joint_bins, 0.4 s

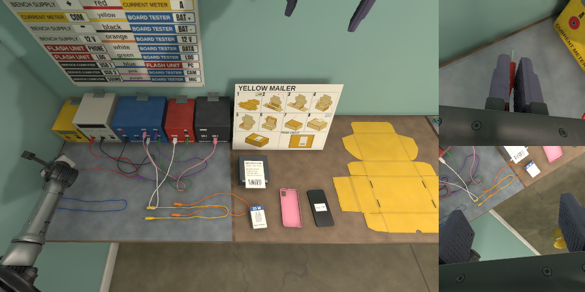R joints 126 -8 -125 38 -39 98 -142, 613 25 643, 0 0 -100, 0 -100 0, 94. L joints -25 32 31 85 -17 -51 -104, 230 763 87, 16 83 -53, 98 -19 -1, 9. Torso joints 492. Base. Camera 219 28 823, 43 21 -88, 43 -90 0

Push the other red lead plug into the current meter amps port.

128 128 128 128 128 128 128 255 109 154 117 109 158 189 114 0 128 128 128 128
